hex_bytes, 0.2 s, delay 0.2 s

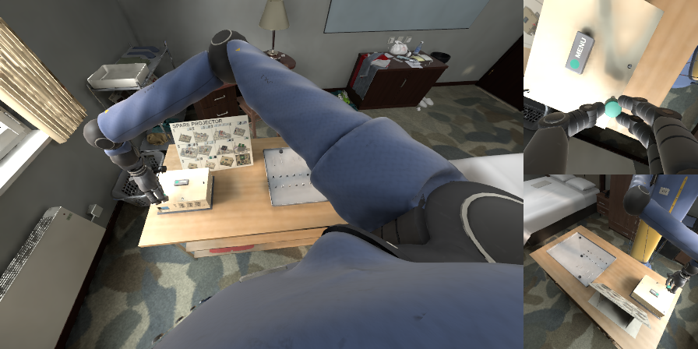R -460 695 408, 0 100 1, 46 1 -89, 18, tips 0 -20 176, 15 21 177, -15 19 177. Base. Head -26 53. Camera 1645, 0 80 60, 100 0 0

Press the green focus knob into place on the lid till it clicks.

7FB80385B800800800FB4800800800800800800800800800800800800800800
